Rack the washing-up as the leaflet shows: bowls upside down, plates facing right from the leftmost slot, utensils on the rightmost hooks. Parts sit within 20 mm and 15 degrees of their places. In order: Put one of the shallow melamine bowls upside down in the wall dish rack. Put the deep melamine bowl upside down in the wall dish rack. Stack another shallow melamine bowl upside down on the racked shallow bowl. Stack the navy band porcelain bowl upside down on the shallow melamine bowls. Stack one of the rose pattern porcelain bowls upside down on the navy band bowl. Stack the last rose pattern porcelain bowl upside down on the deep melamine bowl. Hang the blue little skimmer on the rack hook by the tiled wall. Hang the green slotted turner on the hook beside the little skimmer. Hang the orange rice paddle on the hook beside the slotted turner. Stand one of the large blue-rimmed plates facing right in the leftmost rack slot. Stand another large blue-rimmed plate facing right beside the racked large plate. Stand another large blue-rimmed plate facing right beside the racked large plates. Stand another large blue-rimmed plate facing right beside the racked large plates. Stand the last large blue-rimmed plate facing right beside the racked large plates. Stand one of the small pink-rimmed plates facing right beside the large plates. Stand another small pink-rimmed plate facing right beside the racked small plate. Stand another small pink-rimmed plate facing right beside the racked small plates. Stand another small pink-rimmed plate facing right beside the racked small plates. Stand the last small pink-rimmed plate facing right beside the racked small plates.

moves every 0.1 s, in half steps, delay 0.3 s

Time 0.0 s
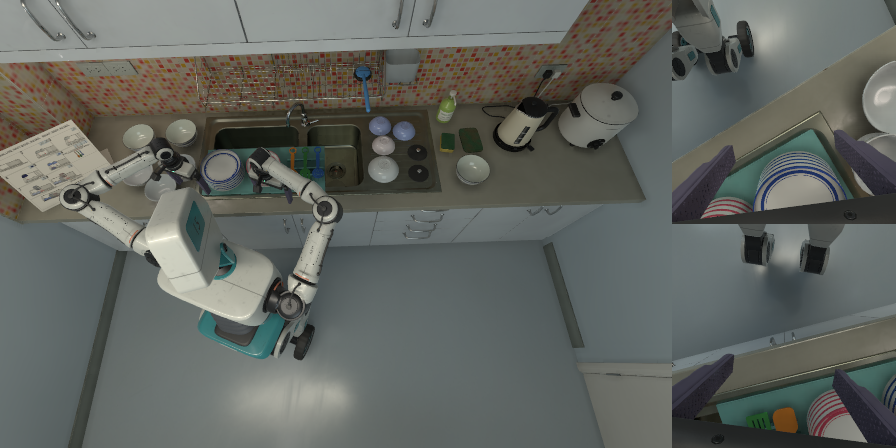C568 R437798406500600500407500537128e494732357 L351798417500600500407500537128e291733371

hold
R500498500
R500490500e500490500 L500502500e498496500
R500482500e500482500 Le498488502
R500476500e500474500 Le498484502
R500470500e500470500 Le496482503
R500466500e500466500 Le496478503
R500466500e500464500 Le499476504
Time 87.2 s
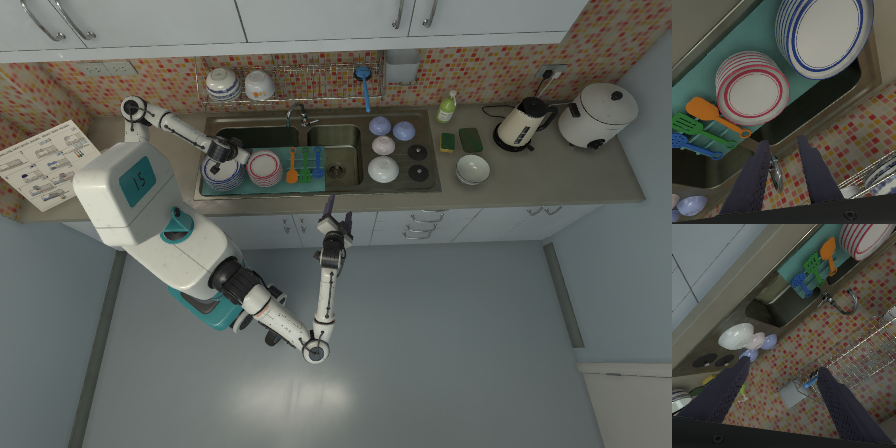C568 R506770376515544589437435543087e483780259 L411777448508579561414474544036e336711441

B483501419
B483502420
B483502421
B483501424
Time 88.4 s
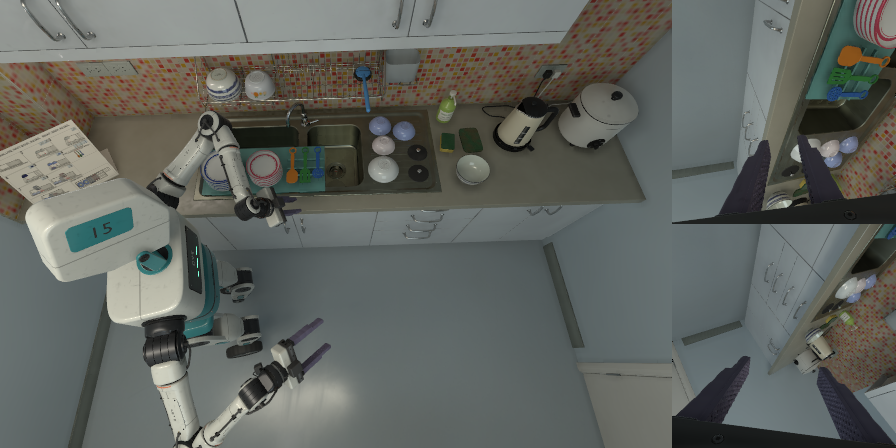C568 R489770265569544558480435573087e394780191 L463777382545579541464474589036e403711424

R502500502 L500500502 B492500463
B493500469
B494500476
L498500502 B496500482
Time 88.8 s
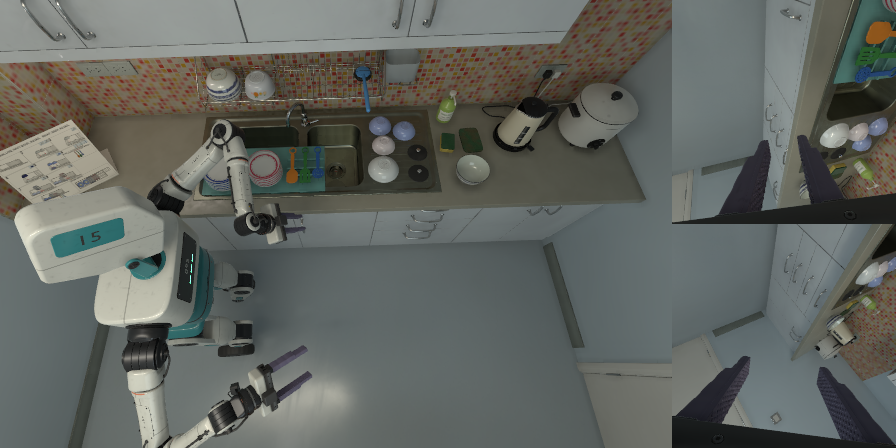C568 R477770246576544547490435576087e370780185 L468777365551579534477474594036e415711414

R500500502 B498500488
hold
B501500499
B505500500
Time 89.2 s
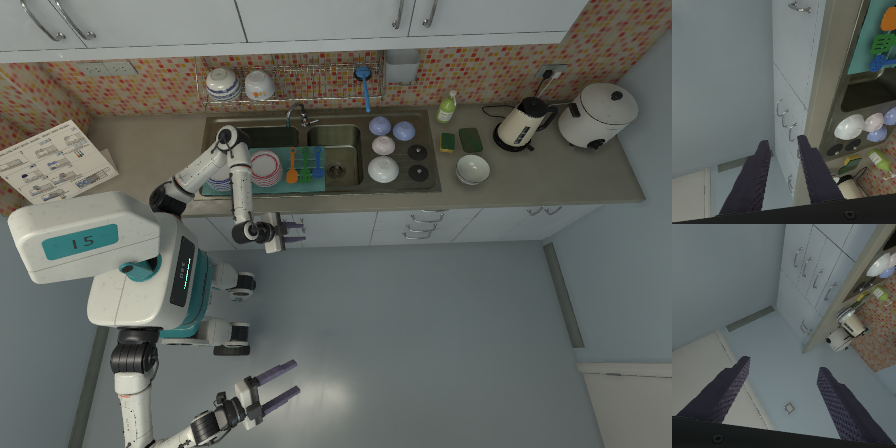C568 R470770237580544542496435576087e358780184 L469777357553579531484474595036e420711409

B510500499
B515500499
B520500499
B524500498
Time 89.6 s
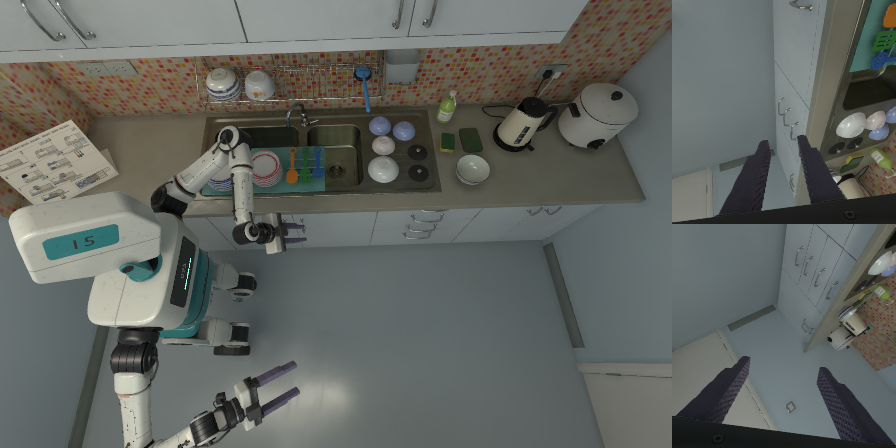C568 R470770237580544541496435576087e358780183 L470777356553579530484474595036e422711409

B528500497
B533500497
B537500498
B540500498
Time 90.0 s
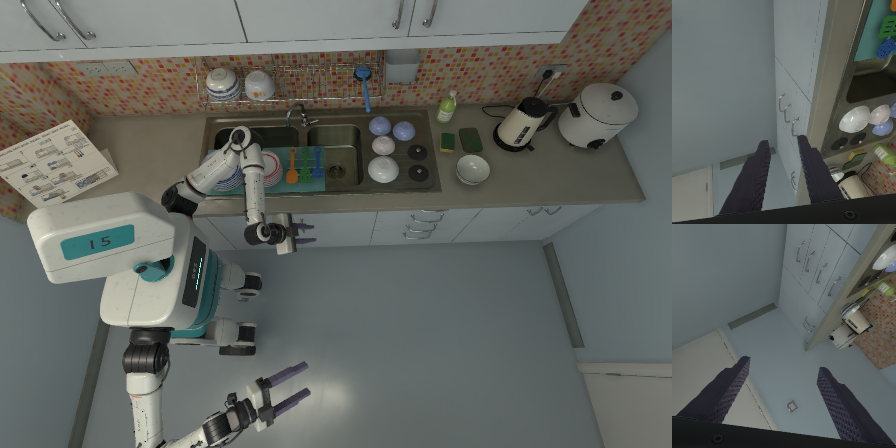C568 R480770236580544541497435576087e366780183 L480777355554579530485474595036e430711408

B544500497
B548500496
B551500496
B554500496
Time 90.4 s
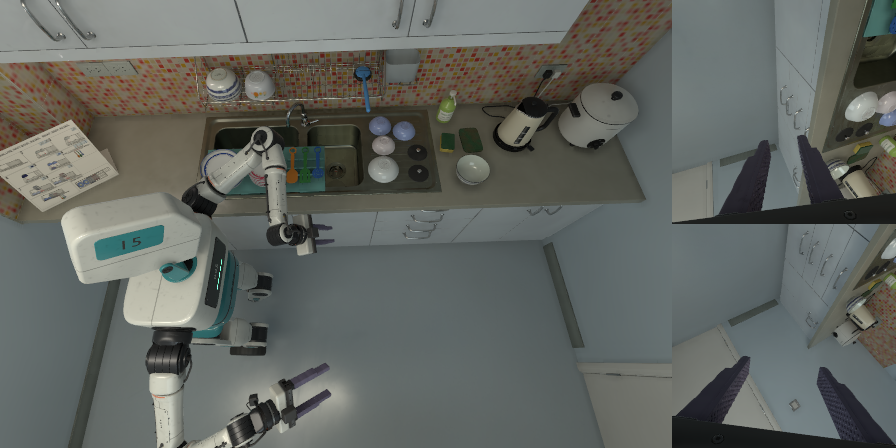C568 R496770235580544540497435576087e381780183 L498777354554579530485474595036e447711407

B557500496
B560499495
B563499495
B565500495
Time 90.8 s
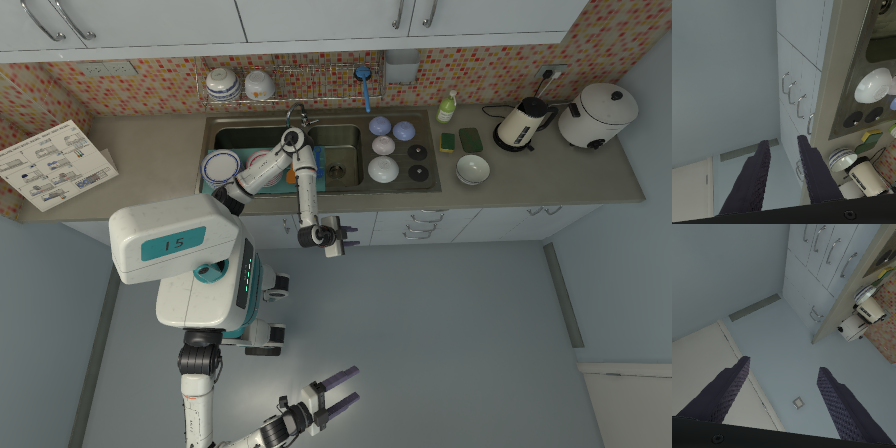C568 R519770233581544539498435576087e402780183 L521777352554579529486474596036e471711406

B567500495
B569500495
B570500495
B571500495
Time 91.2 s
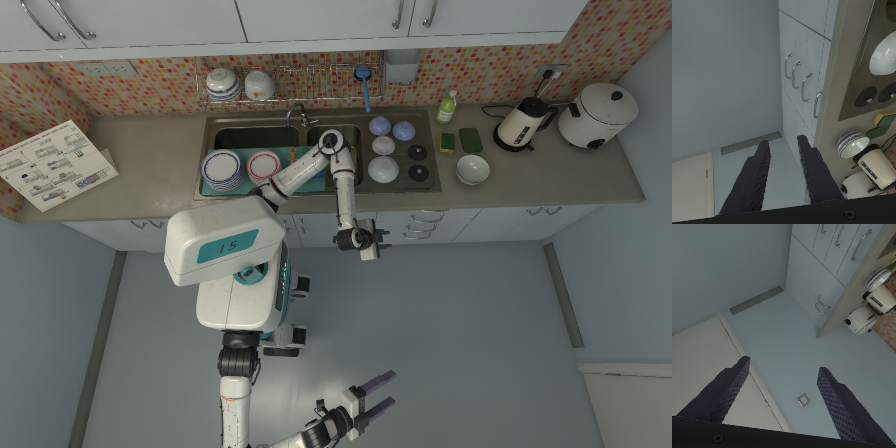C568 R546770230581544538499435576087e428780181 L551777349554579528488474596036e500711404

B572499495
B573499495
B573500495
B573500495
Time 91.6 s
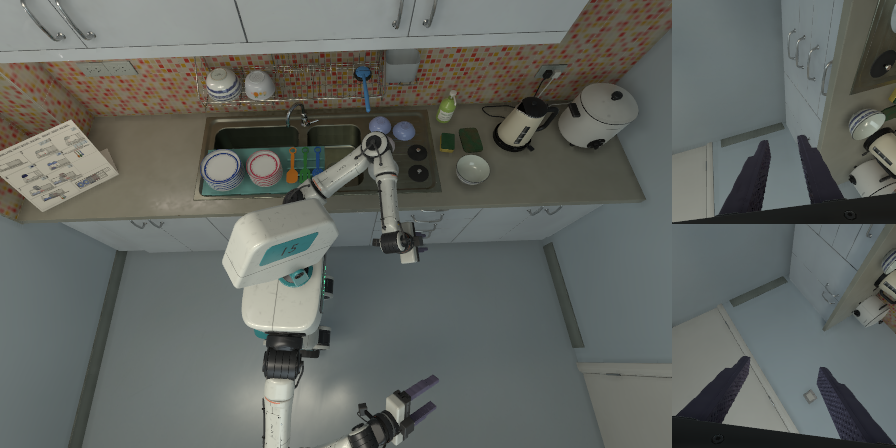C568 R576770226582544537501435576087e457780180 L583777345555579527489474596036e533711401

B573500494
B572499494
B571499495
B570500495
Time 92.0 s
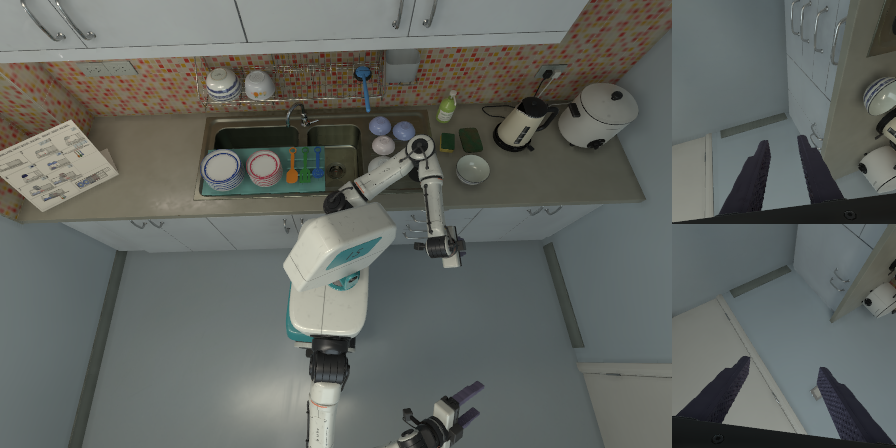C568 R608770222583544535502435576087e488780177 L616777341555579526491474596036e567711397

B569500495
B567500495
B565500495
B563500495
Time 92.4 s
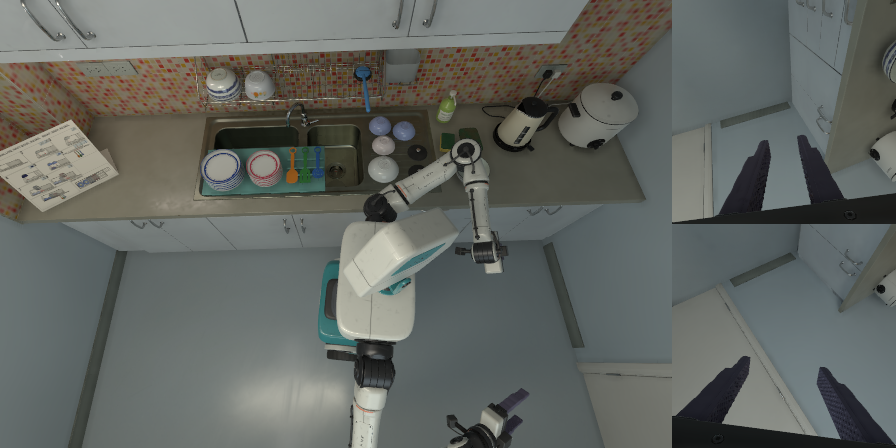C568 R638770217583544534503435576087e518780174 L649777336556579525493474596036e601711393

B560500496
B557500496
B554499496
B551499496
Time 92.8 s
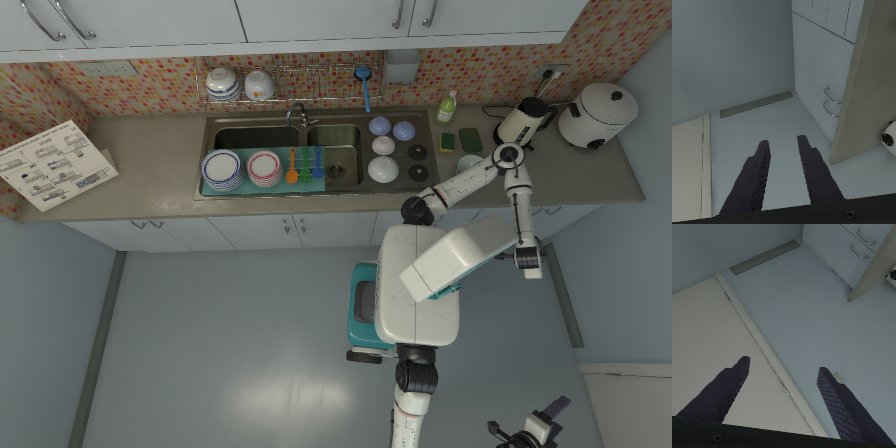C568 R666770213584544533504435576087e545780172 L678777331556579525494474596036e632711389

B548500497
B545500497
B541500497
B537500497
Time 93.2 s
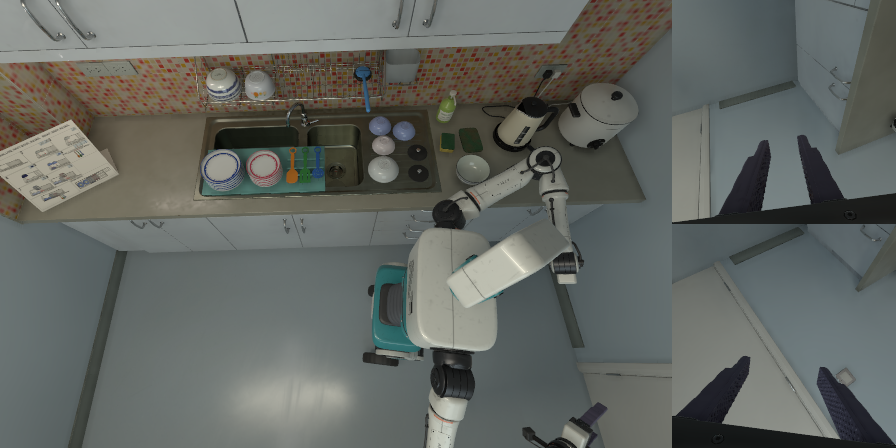C568 R688770208584544532505435576087e568780169 L702777326556579524495474596036e657711385

B532500498
B528500498
B524500498
B520500498
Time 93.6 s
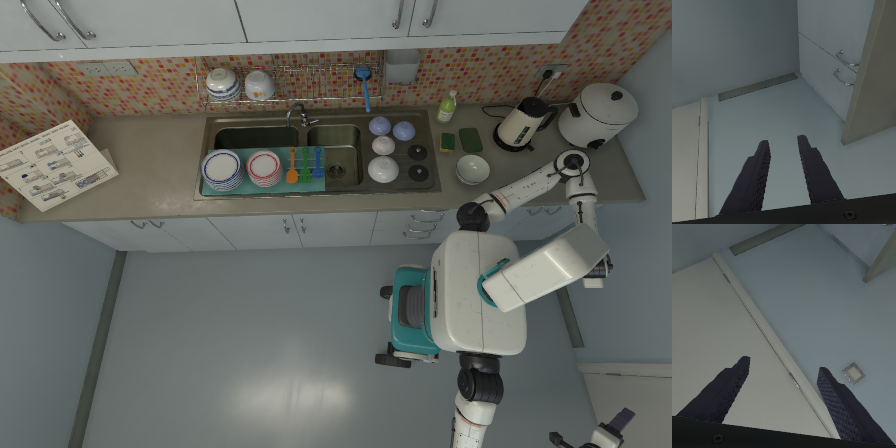C568 R705770205584544531506435576087e585780166 L720777323557579523496474597036e676711382

B515500499
B510500500
B506500500
hold
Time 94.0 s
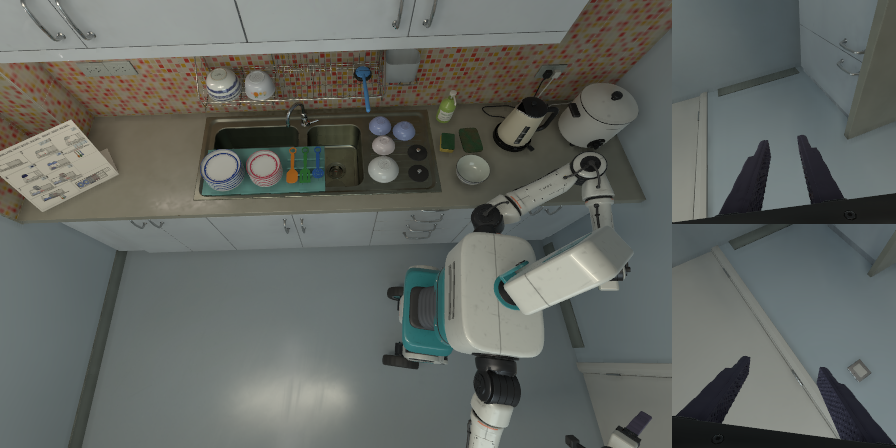C568 R715770203584544531506435576087e595780165 L730777321557579523497474597036e688711380

hold
hold
hold
hold
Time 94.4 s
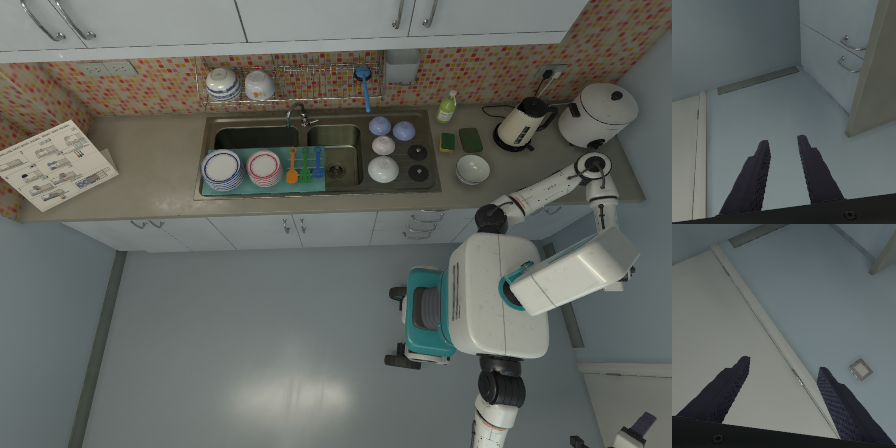C568 R717770203584544531506435576087e598780165 L732777321557579523497474597036e691711379

B500500501
B502500505
B505500510
B507500517
B509500523
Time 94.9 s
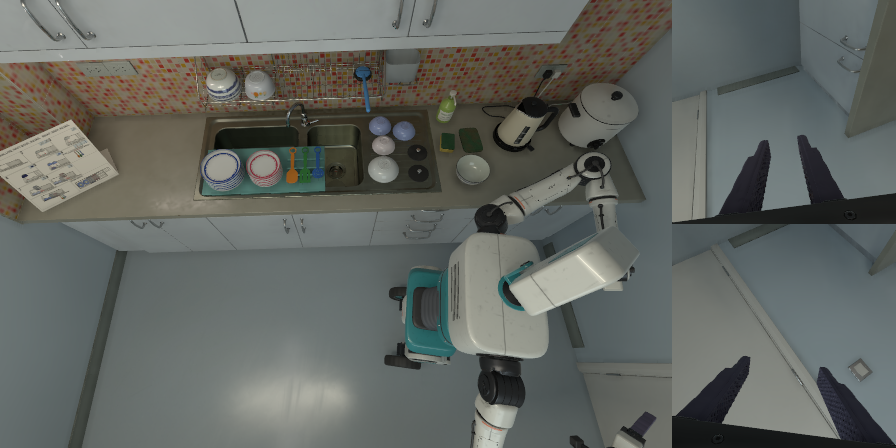C568 R717770203584544531506435576087e598780165 L732777321557579523496474597036e691711380

R500500502 B512500529
L500500502 B515501535
B517501541
B519501546
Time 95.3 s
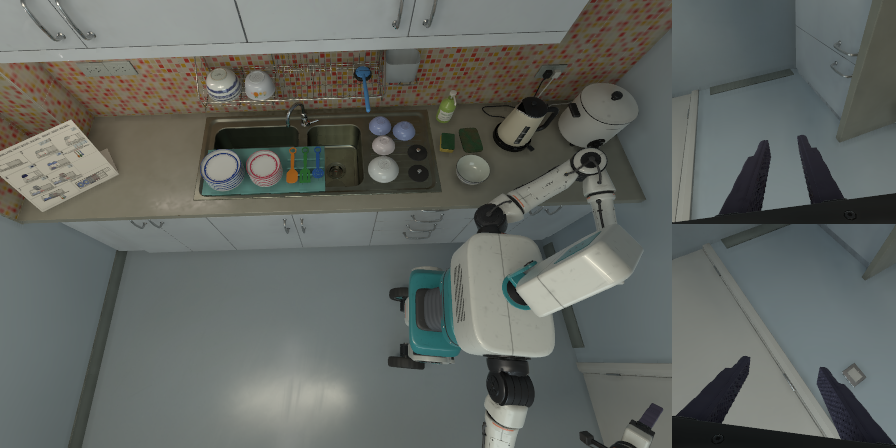C568 R725770209582544536502435576087e607780164 L734777328555579527491474596036e689711383

B521501551
B523501556
R502500502 B525501560
B526501564
